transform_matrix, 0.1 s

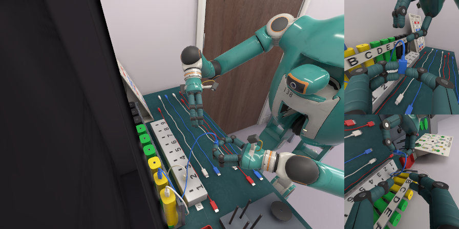R 549 -91 236, 33 68 -65, 37 54 76, 32, tips 0 -25 146, 12 24 147, -12 24 147. L 521 -18 171, 48 -85 -20, -88 -48 -5, 10, tips 0 15 129, 12 -12 131, -12 -11 130. Base. Camera 808 253 633, -34 -68 -65, -88 47 -4
right matrix: -0.868 0.368 0.333 0.549 0.492 0.542 0.682 -0.091 0.070 0.756 -0.651 0.236; gripper: 0.032; thumb: 0.000 -0.025 0.146; index: 0.012 0.024 0.147; middle: -0.012 0.024 0.147
left matrix: 0.048 -0.876 0.480 0.521 -0.200 -0.479 -0.855 -0.018 0.979 -0.055 -0.198 0.171; gripper: 0.010; thumb: 0.000 0.015 0.129; index: 0.012 -0.012 0.131; middle: -0.012 -0.011 0.130
base: 0.000 0.000 0.000

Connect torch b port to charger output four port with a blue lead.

right matrix: -0.912 0.158 0.379 0.528 0.373 0.705 0.603 -0.103 -0.172 0.691 -0.702 0.229; index: 0.012 0.024 0.146; middle: -0.012 0.025 0.147
left matrix: 0.040 -0.858 0.512 0.527 -0.122 -0.513 -0.850 -0.041 0.992 -0.028 -0.125 0.169; gripper: 0.000; thumb: 0.000 0.007 0.125; index: 0.012 -0.004 0.127; middle: -0.012 -0.005 0.127
